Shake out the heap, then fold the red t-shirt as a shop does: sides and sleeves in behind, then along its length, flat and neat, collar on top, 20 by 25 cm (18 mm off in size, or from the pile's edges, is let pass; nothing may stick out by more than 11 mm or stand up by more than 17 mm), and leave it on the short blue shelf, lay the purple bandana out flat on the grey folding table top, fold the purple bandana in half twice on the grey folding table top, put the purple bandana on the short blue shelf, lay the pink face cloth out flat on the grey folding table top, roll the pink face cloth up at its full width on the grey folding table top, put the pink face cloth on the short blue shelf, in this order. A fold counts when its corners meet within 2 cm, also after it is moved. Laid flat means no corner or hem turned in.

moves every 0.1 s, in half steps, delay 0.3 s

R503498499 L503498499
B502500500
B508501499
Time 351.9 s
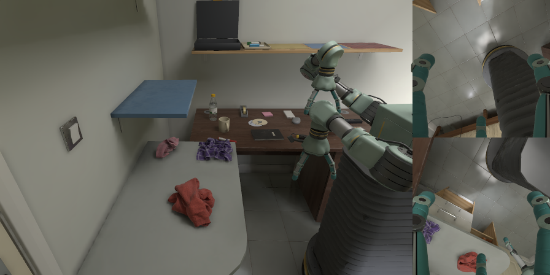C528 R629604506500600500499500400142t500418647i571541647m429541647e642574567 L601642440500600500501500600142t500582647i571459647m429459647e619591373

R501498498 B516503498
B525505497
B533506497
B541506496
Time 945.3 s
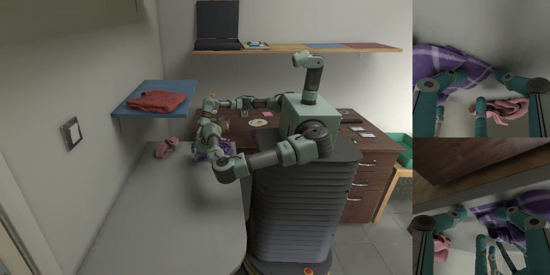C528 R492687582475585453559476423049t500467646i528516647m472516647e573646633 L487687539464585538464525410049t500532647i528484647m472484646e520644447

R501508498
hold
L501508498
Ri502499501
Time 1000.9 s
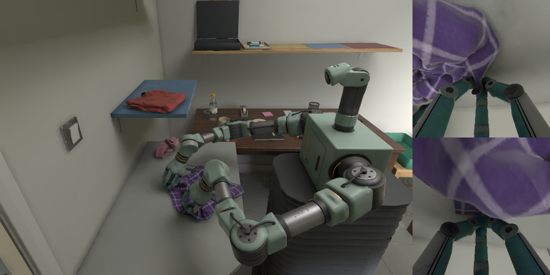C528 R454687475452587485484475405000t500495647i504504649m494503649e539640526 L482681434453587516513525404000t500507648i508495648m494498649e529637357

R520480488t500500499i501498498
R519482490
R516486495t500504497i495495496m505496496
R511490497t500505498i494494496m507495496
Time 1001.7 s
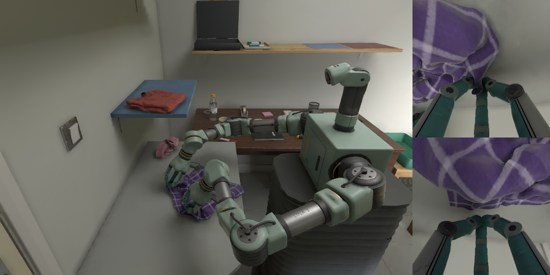C528 R458681472452587485483475405000t500493647i506504648m493504648e539637528 L482681434453587516513525404000t500507648i508495648m494498649e529637357

hold
R513490498502492501500t500499499i499498498m501499498
R524482497504484502500t500477503i519509503m482510503
R539472499507470504500t500455502i536519502m463521502
R548464499508460507500t500456499i538522500m461522500
R556460501510454508500t500473497i531519496m469518496
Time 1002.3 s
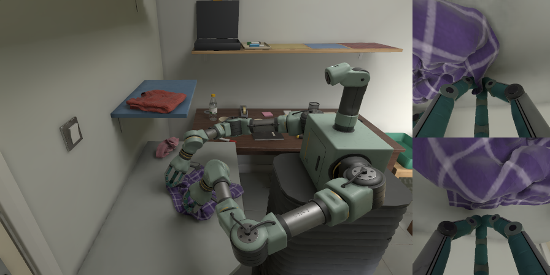C528 R459680472452587485486475404001t500492647i507504647m492504647e539637528 L482681434453587516513525404000t500507648i508495648m494498649e529637357

R560460499508452507500t500485497
R560462499510452508500t500493499i509505498m492505498
R556464498509452509500
R545470502508454514500
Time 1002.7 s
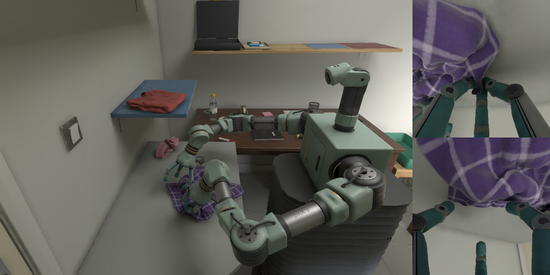C528 R467675471453586478508480402093t500445647i547527648m452527648e541635534 L482681434453587516513525404000t500507648i508495648m494498649e529637357

R535478503508456518500
R528482504509458521500
R525484504508458523500
R525484504508458523500
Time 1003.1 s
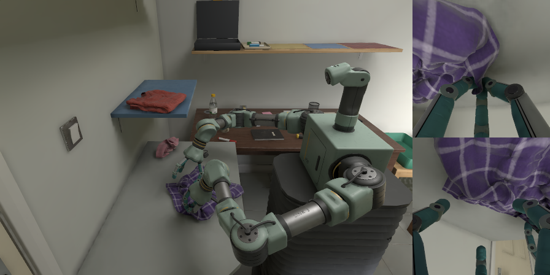C528 R475669471455584470536486408104t500440647i552530647m448530647e545632542 L482681434453587516513525404000t500507648i508495648m494498649e529637357

R526484507507458524500
R526482507507458524500
R525482509507458524500
R525484509507458524500
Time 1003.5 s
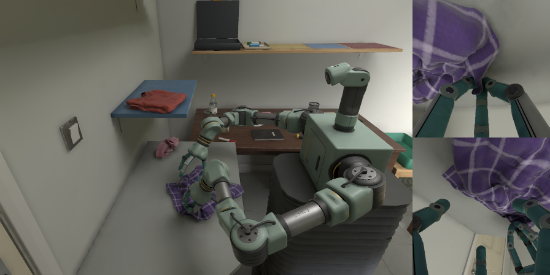C528 R479667471453580464556495417104t500440647i552530647m448530647e549632548 L482681434453587516513525404000t500507648i508495648m494498649e529637357

R524484511507458524500
R524484511507458524500
R525484509508458523500
R525486509508458523500
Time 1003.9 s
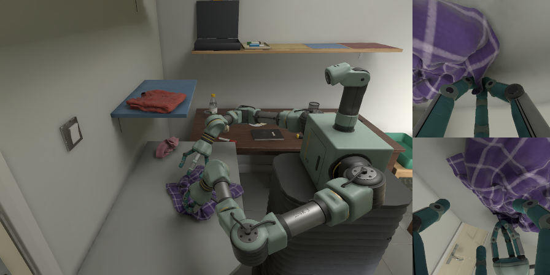C528 R483664473452575455574508433104t500440647i552530647m448530647e554632554 L482681434453587516513525404000t500507648i508495648m494498649e529637357

R525486509509458525500
R525486509507456524500
R525488509507456524500
R525490509508458523500e518494517
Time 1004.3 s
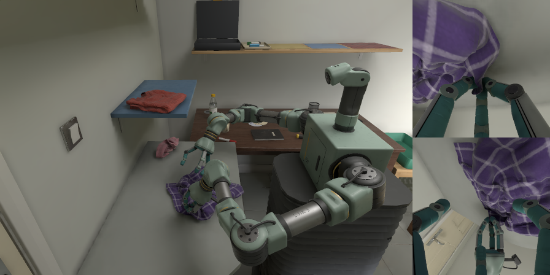C528 R487662474454571446587524457104t500440647i552530647m448530647e559632558 L482681434453587516513525404000t500507648i508495648m494498649e529637357

R525492509507458524500e518492517
R524492506509458525500e514496512
R525494504509458525500e516500513
R525494504508462527500
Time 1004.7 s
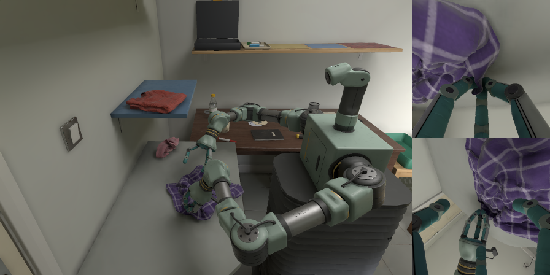C528 R491660476459567438590538480104t500440647i552530647m448530647e563632562 L482681434453587516513525404000t500507648i508495648m494498649e529637357

R528496504508466532500
R530498503507470538500
R530498503506474540500
R522498501504482530500
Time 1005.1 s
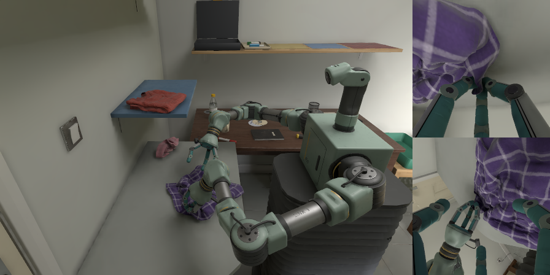C528 R495660477464564432586552504104t500440647i552530647m448530647e566631565 L482681434453587516513525404000t500507648i508495648m494498649e529637357

hold
hold
hold
hold
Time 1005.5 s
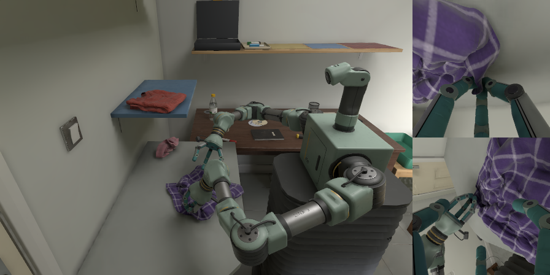C528 R499660478461559429572567517104t500440647i552530647m448530647e571633568 L482681434453587516513525404000t500507648i508495648m494498649e529637357

hold
R502498496
hold
hold
R502498496
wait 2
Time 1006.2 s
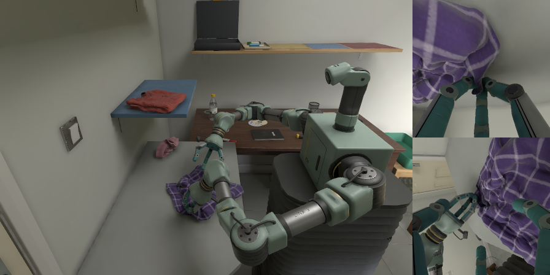C528 R499660477461559429571568517104t500440647i552530647m448530647e572633569 L482681434453587516513525404000t500507648i508495648m494498649e529637357

R512498500501494514500
R522498501504486527500
R530500503506480540500
R533500502506476544500
R533502502506476544500
R531502501506476544500
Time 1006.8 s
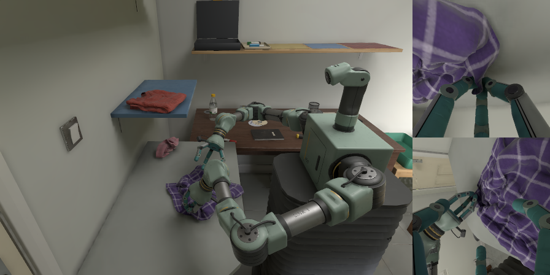C528 R501660477459556428564574521104t500440647i552530647m448530647e573633569 L482681434453587516513525404000t500507648i508495648m494498649e529637357

R531500501506476544500
R532502499507476542500
R533502502507478542500
R534502500507478542500
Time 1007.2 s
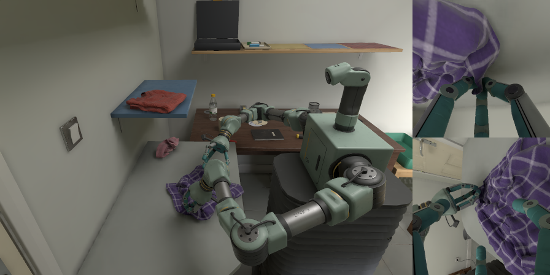C528 R506660478456548424540586531104t500440647i552530647m448530647e580636573 L482681434453587516513525404000t500507648i508495648m494498649e529637357

R534502500506478544500
R532502499506476544500
R532502499506476544500
R530502498506476544500
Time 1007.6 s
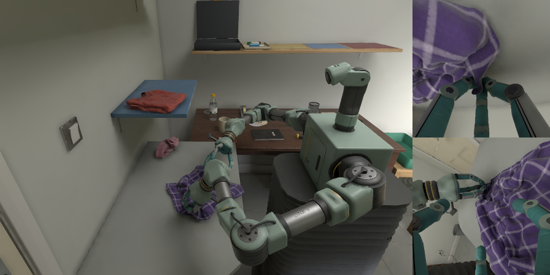C528 R511661478455540420513591538104t500440647i552530647m448530647e586637575 L482681434453587516513525404000t500507648i508495648m494498649e529637357

R530502498506476544500
R530502498506476544500
R531502501506476544500
R534502500506476544500
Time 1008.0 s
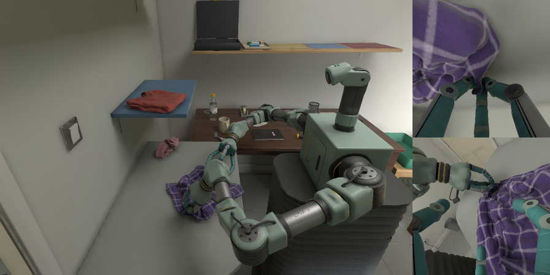C528 R516661478458531415484590541104t500440647i552530647m448530647e592640577 L482681434453587516513525404000t500507648i508495648m494498649e529637357

R545504497506480544500
R561506497506484544500
R580510496505488541500
R592514498505492541500
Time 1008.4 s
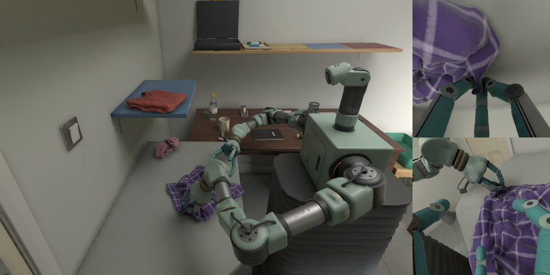C528 R521662479462525411460582540104t500440647i552530647m448530647e597645577 L482681434453587516513525404000t500507648i508495648m494498649e529637357

R598518496503494540500
R598522496503496540500
R584534496504496539500
R570548497504496534500
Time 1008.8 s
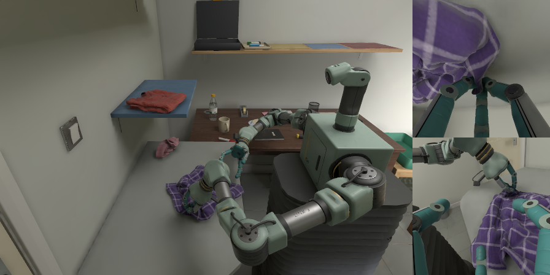C528 R534664478463518409436567539104t500440647i552530647m448530647e607647578 L482681434453587516513525404000t500507648i508495648m494498649e529637357

R550568496501496523500e568574467
R534584496e562588454
R520582497e545580454
R510568499
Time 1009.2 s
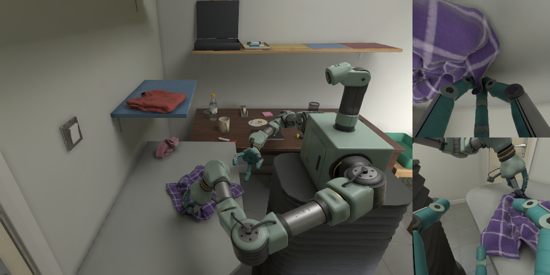C528 R547668478462512408424552538104t500440647i552530647m448530647e621651578 L482681434453587516513525404000t500507648i508495648m494498649e529637357

R505542498
hold
hold
R501498498
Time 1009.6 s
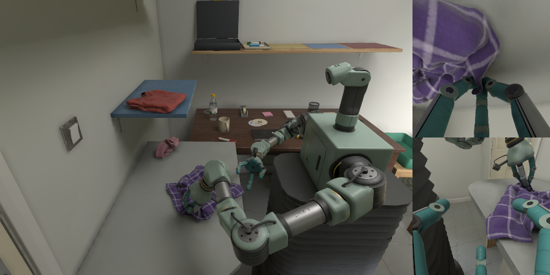C528 R551682478463510408421548537104t500440647i552530647m448530647e631664571 L482681434453587516513525404000t500507648i508495648m494498649e529637357

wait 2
R501498498502500501500t500510500i493497500m506497500
R501500498t500515500i489494500m510494500e500506496
R501504498503500499500t500512500i490494500m510494500e501510494
R501508498503500499500i490494500m510494500e502512492
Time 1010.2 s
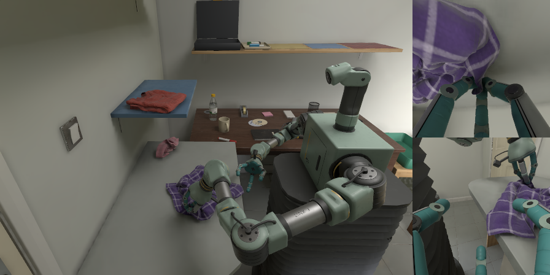C528 R551685478463510408421548537104t500440647i552530647m448530647e631666570 L482681434453587516513525404000t500507648i508495648m494498649e529637357

R501510498505500498500i490494500m510494500e498508495
R500508496t500507500i489494500m510494500e494504499
R500508496505500498500t500512500i489494500m511494500e491500500
R500508496505500498500t500512500i495498500m509495500
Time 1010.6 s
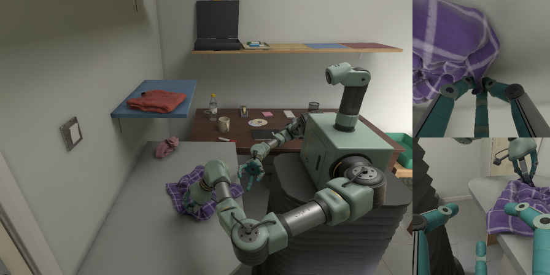C528 R551686478463511408421548538076t500454647i540523647m460523647e632667569 L482681434453587516513525404000t500507648i508495648m494498649e529637357

R499508497505500498500t500506500i495497500m505497500
R499508497505500498500t500506500m503498500
R497508496507500499500t500505498i493496498m506497498
R497508496t500503500i499499500m501499500
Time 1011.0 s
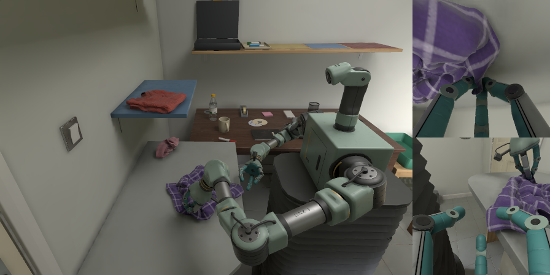C528 R551688477463514408421548539051t500465647i529517647m472516647e631667569 L482681434453587516513525404000t500507648i508495648m494498649e529637357

R497506494507500499500
R497506494507500499500
R495504493507500499500m499501500
R495504493508500498500
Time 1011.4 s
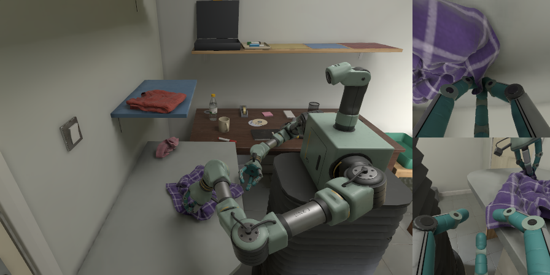C528 R550690477463518409422547541042t500470646i525514646m475514646e629666569 L482681434453587516513525404000t500507648i508495648m494498649e529637357

R495502493508500498500
R495500493507500499500
R493498492504500500500
R493496492
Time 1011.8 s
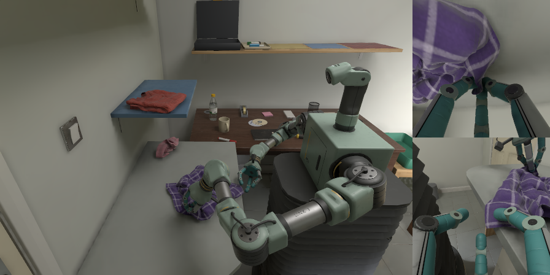C528 R549691476463521410422546543044t500470647i526515647m474515646e626665570 L482681434453587516513525404000t500507648i508495648m494498649e529637357

R491494491
R493494492
R493492492
R493494492
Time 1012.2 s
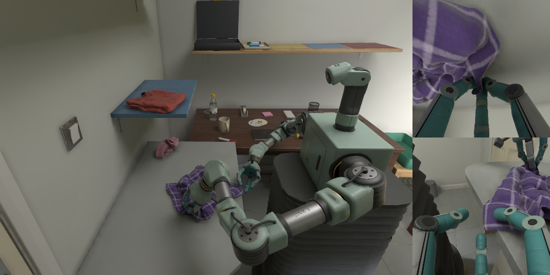C528 R548691475463524410422545544044t500470647i526515647m474515646e623664571 L482681434453587516513525404000t500507648i508495648m494498649e529637357

R495492493
R496494495
hold
hold
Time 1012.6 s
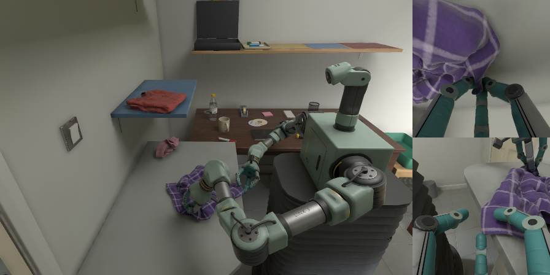C528 R546690474463524410422545544044t500470647i526515647m474515646e621665571 L482681434453587516513525404000t500507648i508495648m494498649e529637357

hold
R502496496
R502494496
R502490496
R501486498
R501484498
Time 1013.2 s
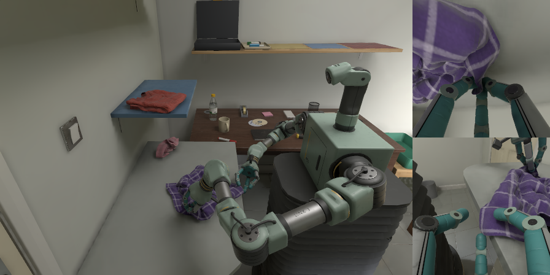C528 R545690473463524410422545544044t500470647i526515647m474515646e620665571 L482681434453587516513525404000t500507648i508495648m494498649e529637357

R501482498
R501482498
R501482498
R501482498
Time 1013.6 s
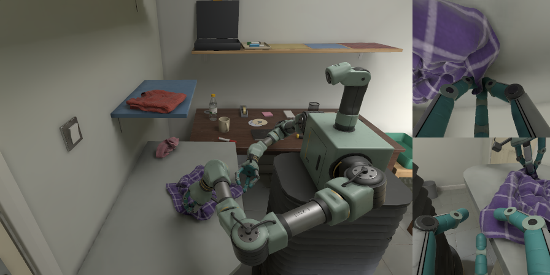C528 R545688473463524410422545544044t500470647i526515647m474515646e620664571 L482681434453587516513525404000t500507648i508495648m494498649e529637357

R499482497
R499482497
R500484496
R500484496
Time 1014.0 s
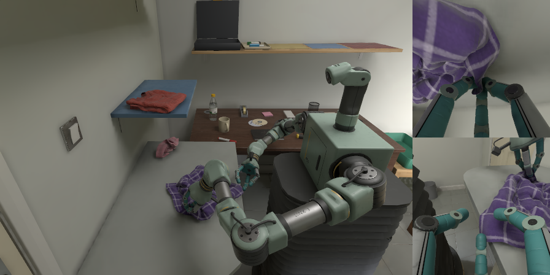C528 R545686473463524410422545544044t500470647i526515647m474515646e619662572 L482681434453587516513525404000t500507648i508495648m494498649e529637357

R498484495
R497484494
R497484494
R497484494
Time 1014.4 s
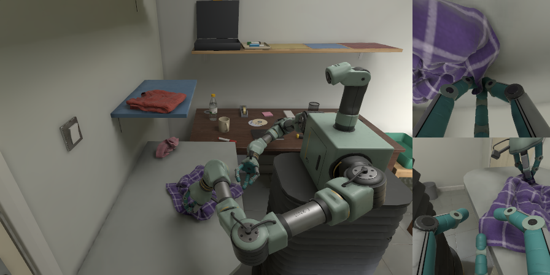C528 R545683473463524410422545544044t500470647i526515647m474515646e618661573 L482681434453587516513525404000t500507648i508495648m494498649e529637357

R496484495
R494484494
R494486494
R494486494
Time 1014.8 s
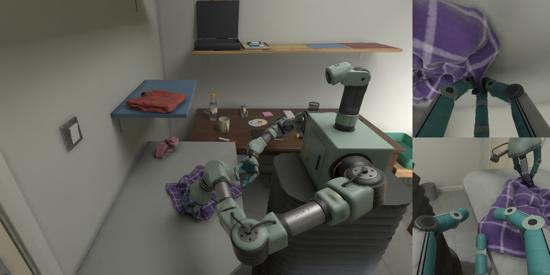C528 R544681472463524410422545544044t500470647i526515647m474515646e616660573 L482681434453587516513525404000t500507648i508495648m494498649e529637357

R496488495
R496490495
hold
hold
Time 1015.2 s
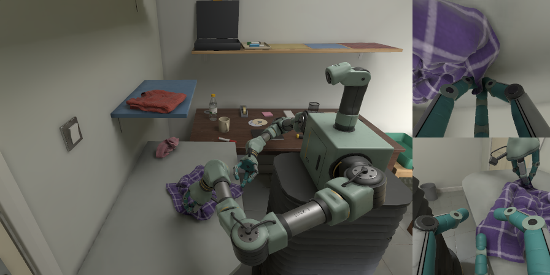C528 R543679472463524410422545544044t500470647i526515647m474515646e615660573 L482681434453587516513525404000t500507648i508495648m494498649e529637357

hold
R504500500
R506500501
R510504503
R511508504
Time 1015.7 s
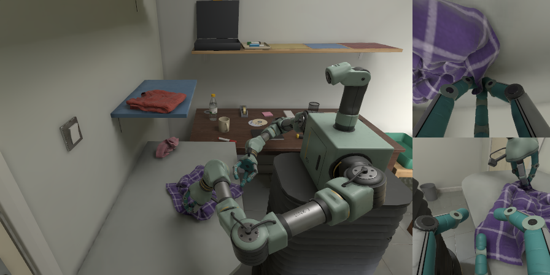C528 R542678471463524410422545544044t500470647i526515647m474515646e614660573 L482681434453587516513525404000t500507648i508495648m494498649e529637357

R513510505501500498500
R511512504
R510514503
R508516502
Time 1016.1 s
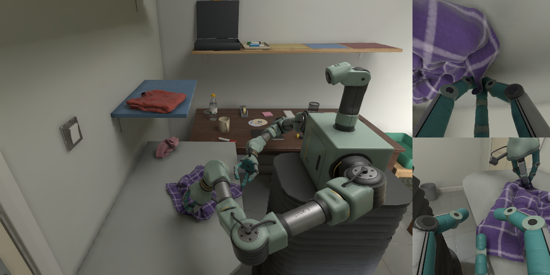C528 R543680472463524410422545544044t500470647i526515647m474515646e615659574 L482681434453587516513525404000t500507648i508495648m494498649e529637357

R506516501
R504516500
R503514499
R503510499
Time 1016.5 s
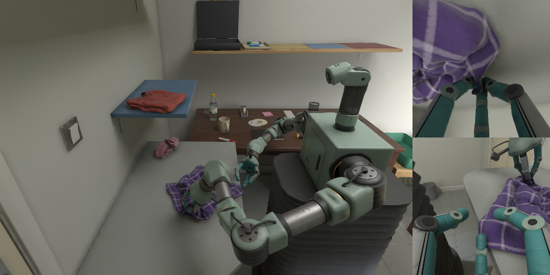C528 R545682473463525410423546544044t500470647i526515647m474515646e617660574 L482681434453587516513525404000t500507648i508495648m494498649e529637357

hold
hold
R501498498
hold
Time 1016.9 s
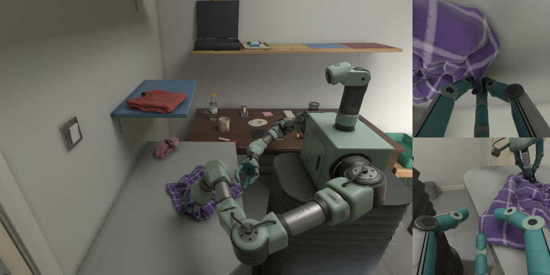C528 R545685473463525410423545544044t500470647i526515647m474515646e618661573 L482681434453587516513525404000t500507648i508495648m494498649e529637357

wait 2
R503502499
R503506499
R503510499
R502510501499500502500
R502512501
R503512499
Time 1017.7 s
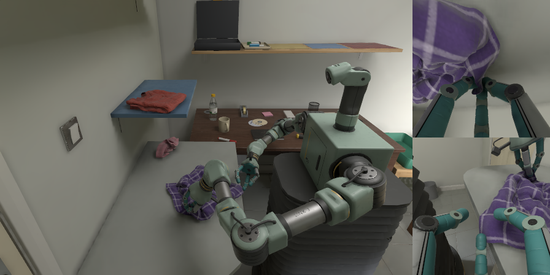C528 R545685473463525410423545544044t500470647i526515647m474515646e619662572 L482681434453587516513525404000t500507648i508495648m494498649e529637357

R503512499
R501512498
R501512498
R501512498
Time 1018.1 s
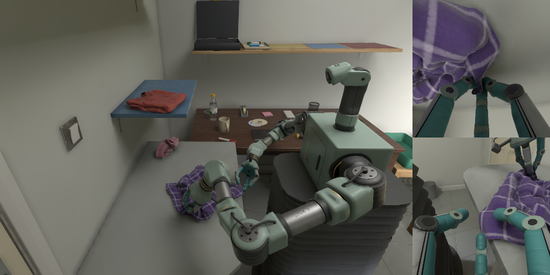C528 R545688473463524410422545544044t500470647i526515647m474515646e620664571 L482681434453587516513525404000t500507648i508495648m494498649e529637357

R503512499
R503512499
R501512498
R499510497
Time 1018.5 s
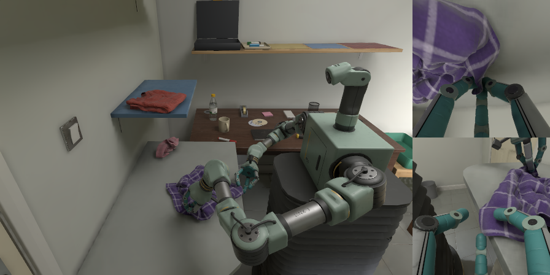C528 R545690473463524410422545544044t500470647i526515647m474515646e620665570 L482681434453587516513525404000t500507648i508495648m494498649e529637357

R499508497
hold
hold
hold
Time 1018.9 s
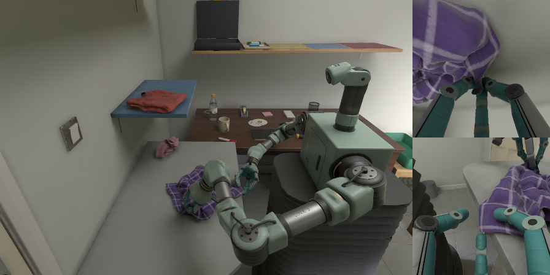C528 R545693473463524410422545544044t500470647i526515647m474515646e621667569 L482681434453587516513525404000t500507648i508495648m494498649e529637357

hold
R503498499
R503500499
hold
R501500498
hold
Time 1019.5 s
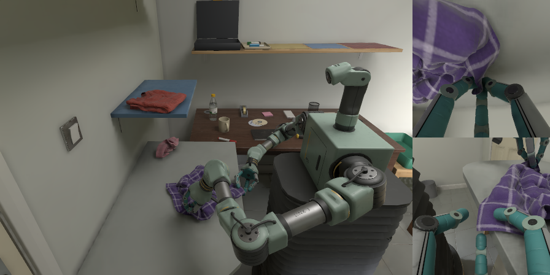C528 R545694473463524410422545544044t500470647i526515647m474515646e621667569 L482681434453587516513525404000t500507648i508495648m494498649e529637357

R501500498
hold
hold
hold
Rt500505500i496498500m503498500
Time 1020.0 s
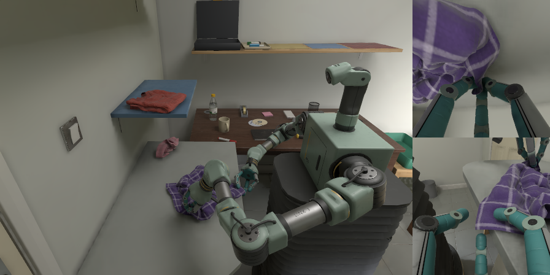C528 R545694473463524410422545544044t500470647i526515647m474515646e621668569 L482681434453587516513525404000t500507648i508495648m494498649e529637357

R501500498t500506500i495498500m504498500
Rt500506500i495498500m504498500
Rt500506500i495497500m504498500
R504498497t500506500m504498500
R504496497t500506499i494497499m504498500
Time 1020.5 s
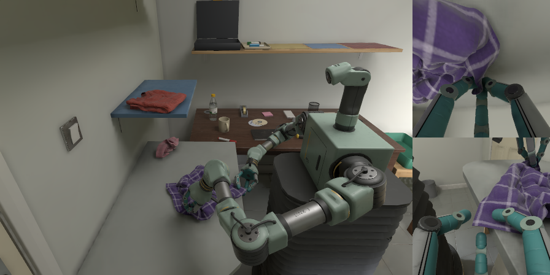C528 R545694473463524410422545544037t500475647i524513647m476514646e621668569 L482681434453587516513525404000t500507648i508495648m494498649e529637357

Rt500506500i493498499m504498500
R504496497t500505500i493498499m504498500
Rt500505500i493498499m504497500
R504496497t500505500i493498499m504497500
